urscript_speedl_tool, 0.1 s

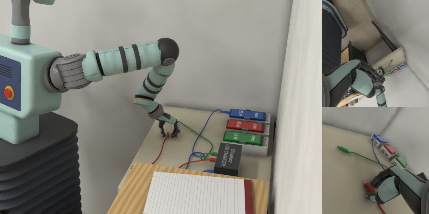R 48 942 1728, 0 99 11, 100 0 3, 22, tips 13 22 105, 18 57 105, 3 56 105. L -317 760 1926, 94 -31 -12, -26 -92 31, 22, tips 13 -22 104, 17 -56 106, 4 -57 105. Base. Camera 955, 1 43 90, 100 -2 0

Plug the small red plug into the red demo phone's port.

speedl(in_tool([0.000, 0.000, 0.000, 0.00, 0.00, 0.00]), a=5) # right
rq_move(204) # right
set_thumb([-0.001, 0.031, 0.000]) # right
set_index([0.000, -0.025, 0.000]) # right
set_middle([0.000, -0.026, 0.000]) # right
speedl(in_tool([0.000, 0.000, 0.000, 0.00, 0.00, 0.00]), a=5) # left
rq_move(185) # left
set_thumb([0.000, 0.000, 0.000]) # left
set_index([0.000, 0.000, 0.000]) # left
set_middle([0.000, 0.000, 0.000]) # left
set_base([0.000, 0.000, 0.00])
